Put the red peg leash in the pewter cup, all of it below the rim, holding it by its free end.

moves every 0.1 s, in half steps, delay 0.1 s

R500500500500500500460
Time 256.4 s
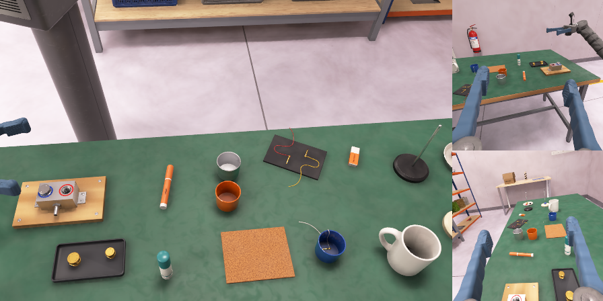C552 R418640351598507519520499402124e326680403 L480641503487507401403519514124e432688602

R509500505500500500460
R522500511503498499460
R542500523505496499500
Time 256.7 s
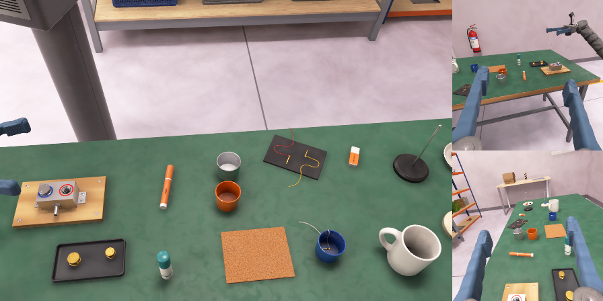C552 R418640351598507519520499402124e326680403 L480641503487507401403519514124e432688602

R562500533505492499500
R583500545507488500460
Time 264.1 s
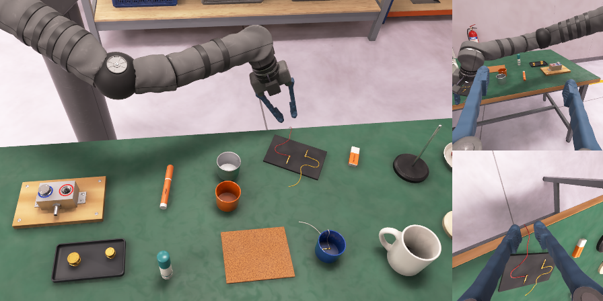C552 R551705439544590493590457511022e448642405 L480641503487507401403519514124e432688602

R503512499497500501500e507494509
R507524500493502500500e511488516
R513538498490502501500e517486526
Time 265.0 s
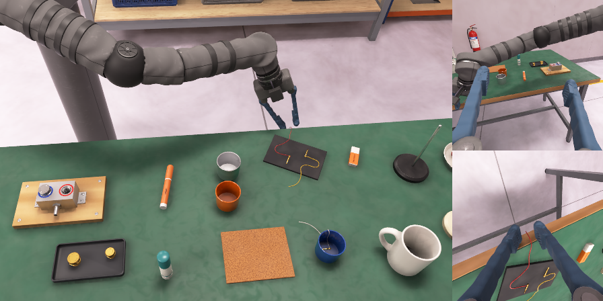C552 R554713438542590486590459511022e452639412 L480641503487507401403519514124e432688602

hold
hold
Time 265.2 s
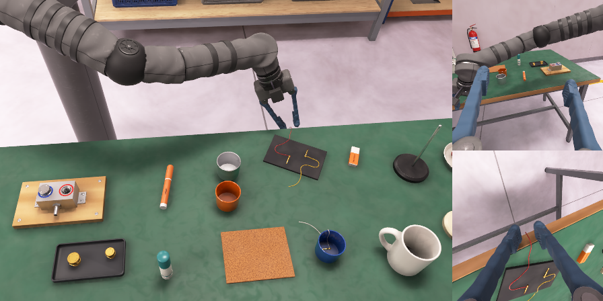C552 R554713438542589485590459512022e452638412 L480641503487507401403519514124e432688602

R500500500500500500478
hold
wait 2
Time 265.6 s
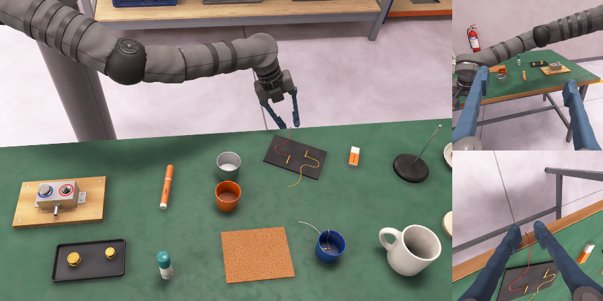C552 R554713438542589485590459511022e452638412 L480641503487507401403519514124e432688602

hold
hold
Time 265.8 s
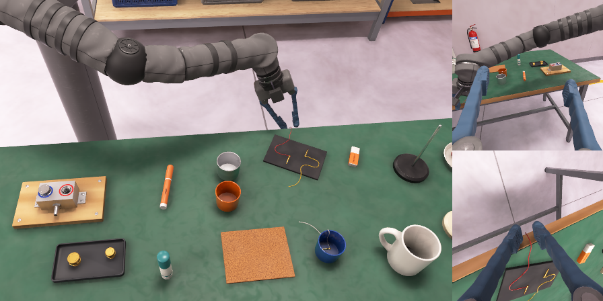C552 R554713438542589485590459511009e452638412 L480641503487507401403519514124e432688602

hold
hold
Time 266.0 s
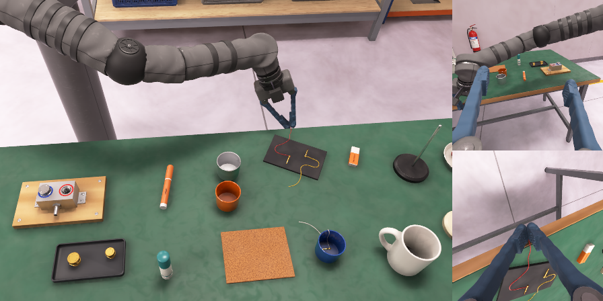C552 R554713438542589485590459511000e452638412 L480641503487507401403519514124e432688602

R500488500
R501476498e503478490
R501454494e505460484
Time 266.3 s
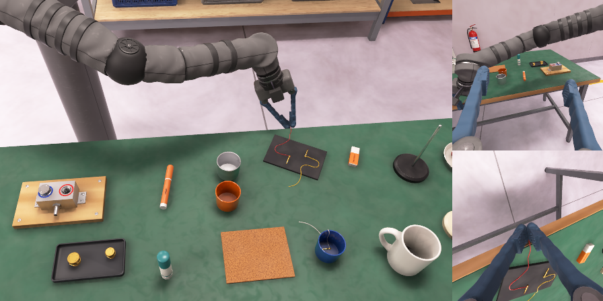C552 R554713438542589485590459511000e452638412 L480641503487507401403519514124e432688602

R502440489e505452480
R501434482
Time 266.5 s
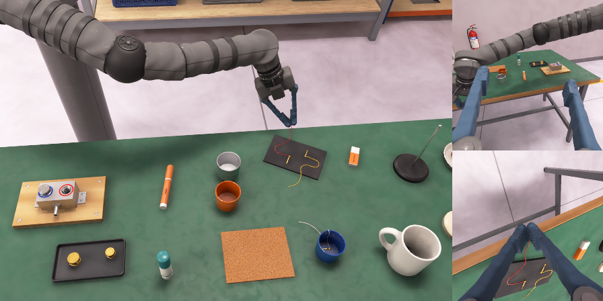C552 R554710437543589485590459511000e453635411 L480641503487507401403519514124e432688602

R501438479
R501456482
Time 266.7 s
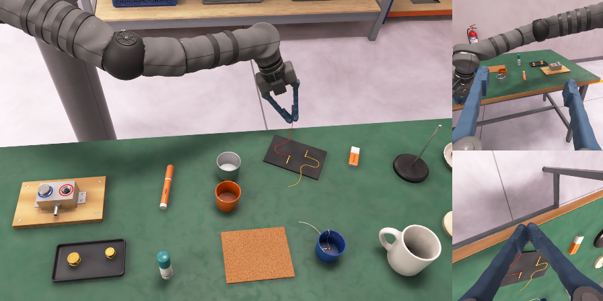C552 R554704436543589485590459512000e453632409 L480641503487507401403519514124e432688602

hold
hold
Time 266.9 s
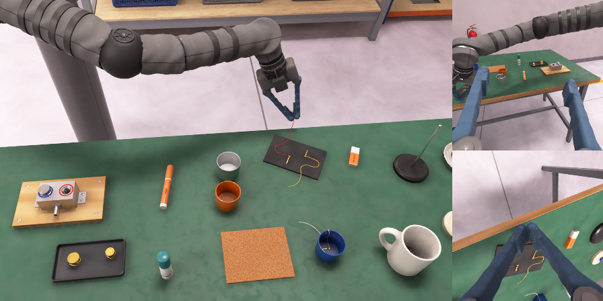C552 R554701435543589485590459512000e453629408 L480641503487507401403519514124e432688602

hold
hold
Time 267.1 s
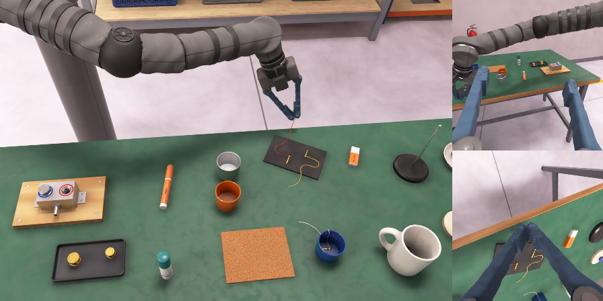C552 R555700434543589485590459511000e453628407 L480641503487507401403519514124e432688602

hold
R497482489496496502500
R495462478492494505500
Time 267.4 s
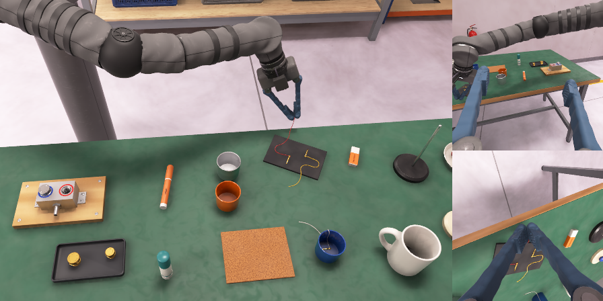C552 R555700434542589485590459511000e453628407 L480641503487507401403519514124e432688602

R490432454490490508500
R485412432489488510500
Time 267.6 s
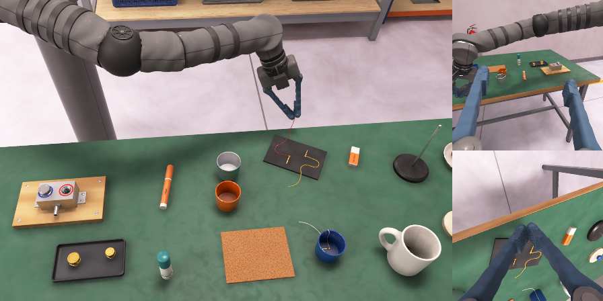C552 R554697432542590484591460514000e453627406 L480641503487507401403519514124e432688602

R480396413488486512500
R475390401488484512500
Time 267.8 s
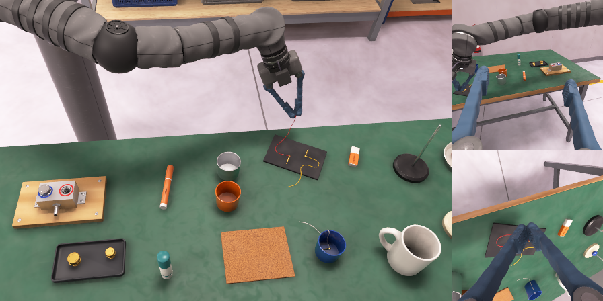C552 R553690427540590483591463518000e452622404 L480641503487507401403519514124e432688602

R475386401486484512500
R474388407485482514500
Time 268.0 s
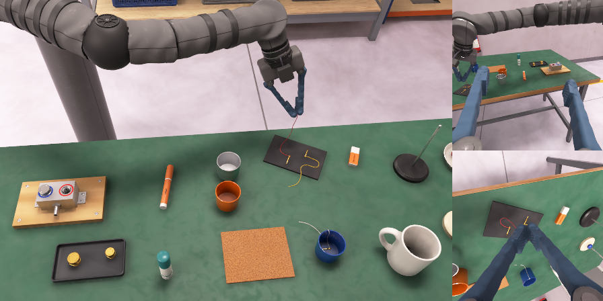C552 R552683421539590482591466522000e450616399 L480641503487507401403519514124e432688602

R468386425484482516500
R460386443484482516500
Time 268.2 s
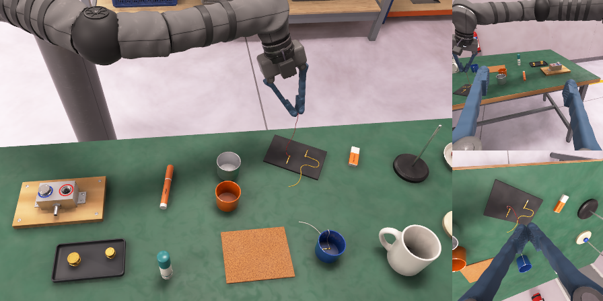C552 R549672412536591479591471529000e448610395 L480641503487507401403519514124e432688602

R443386459484482516500
R427390466484482516500
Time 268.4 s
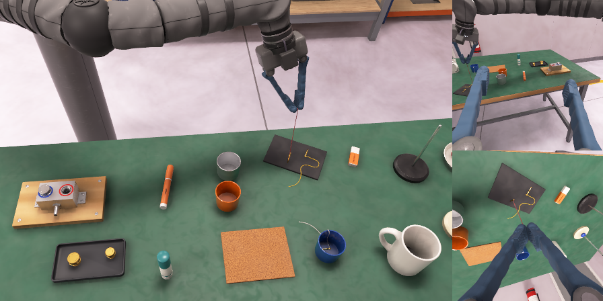C552 R547665408534591478591474534000e447603393 L480641503487507401403519514124e432688602

R406404467484482516500e445428448
R391424465484482516500
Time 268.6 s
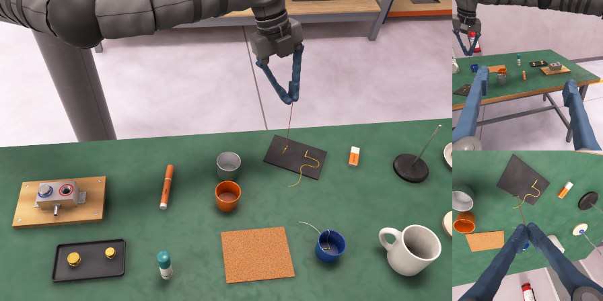C552 R540654405531592475589481541000e444597390 L480641503487507401403519514124e432688602

R377456463484482516500
R376482462485484514500
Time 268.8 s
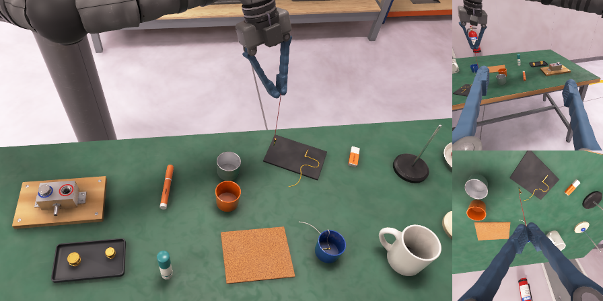C552 R532648402529591472588486546000e439592386 L480641503487507401403519514124e432688602

R383504465486484515500
R397514469487486513500
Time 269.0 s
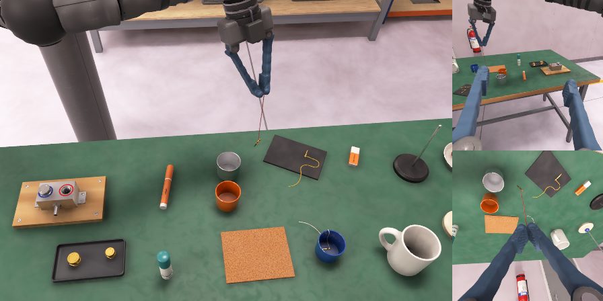C552 R522647399528591469586491551000e432588380 L480641503487507401403519514124e432688602

R419518475488488512500
R440514483489490510500
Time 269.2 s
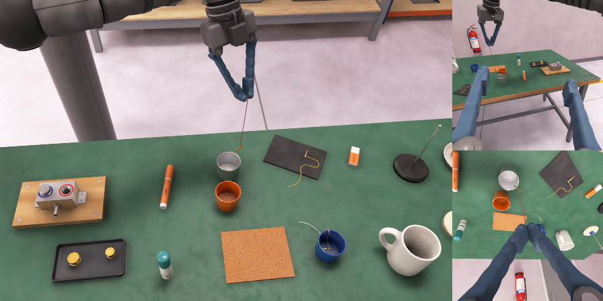C552 R514648397526591468584496555000e427587376 L480641503487507401403519514124e432688602

R462510489
R480506495497496505500
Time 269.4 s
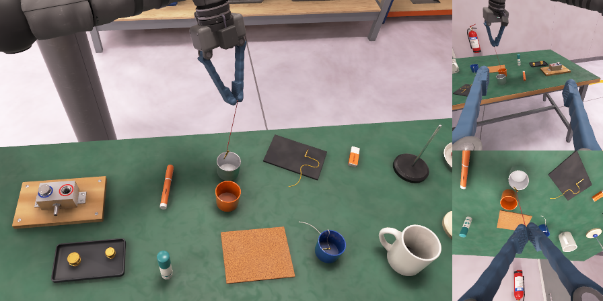C552 R510649396525591466582498557000e423587373 L480641503487507401403519514124e432688602

R492504498
hold
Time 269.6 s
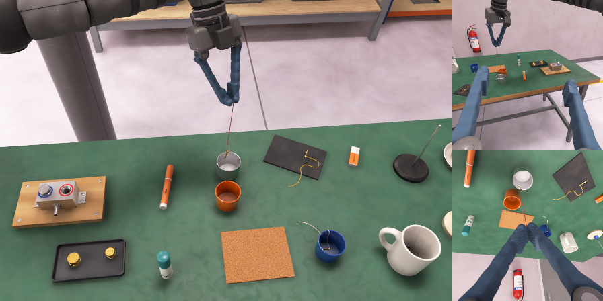C552 R508649395524590465582500558000e422586372 L480641503487507401403519514124e432688602

R500500500
hold
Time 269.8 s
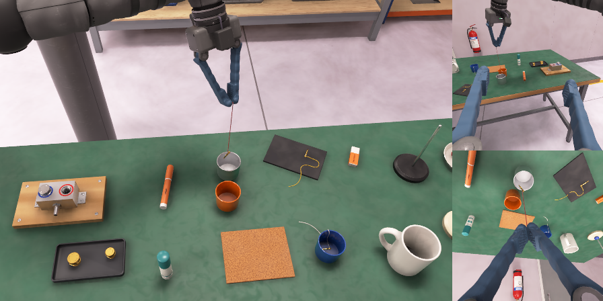C552 R508649395524591465581501558000e422586372 L480641503487507401403519514124e432688602

hold
hold
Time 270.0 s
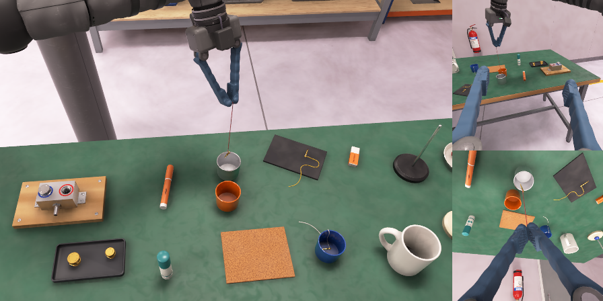C552 R508649395524591465581501558000e422586372 L480641503487507401403519514124e432688602

hold
hold
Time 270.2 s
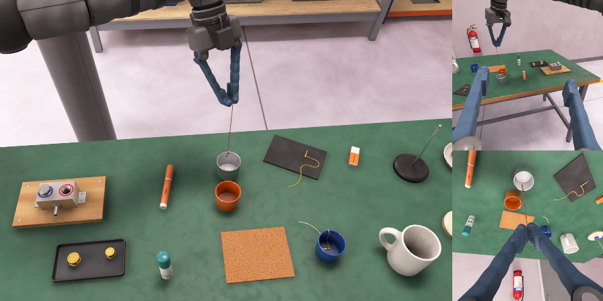C552 R508649395524591465581501558000e422586372 L480641503487507401403519514124e432688602

hold
hold
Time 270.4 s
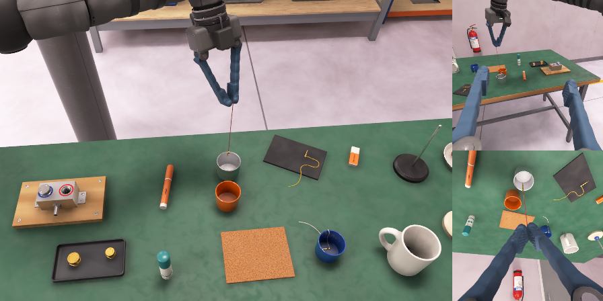C552 R508649395524591465582501558000e422586372 L480641503487507401403519514124e432688602

hold
hold
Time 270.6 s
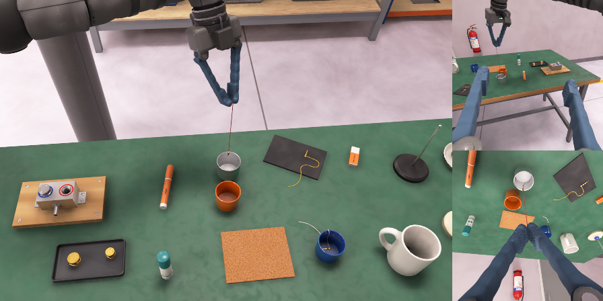C552 R508649395524591465582501558000e422586372 L480641503487507401403519514124e432688602

hold
hold
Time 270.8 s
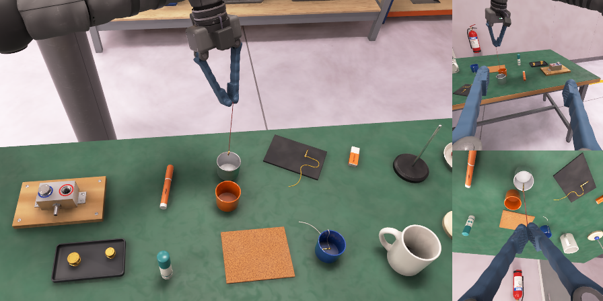C552 R508649395524591465582501558000e422586372 L480641503487507401403519514124e432688602

hold
hold
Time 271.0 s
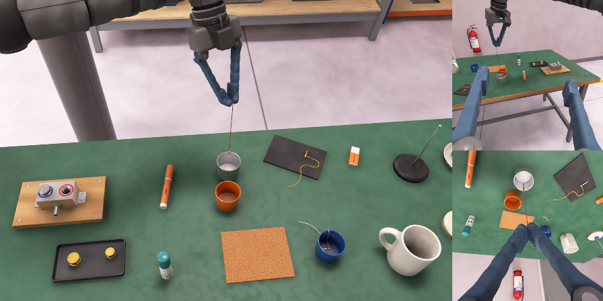C552 R508649395524591465581501558000e422586372 L480641503487507401403519514124e432688602

hold
hold
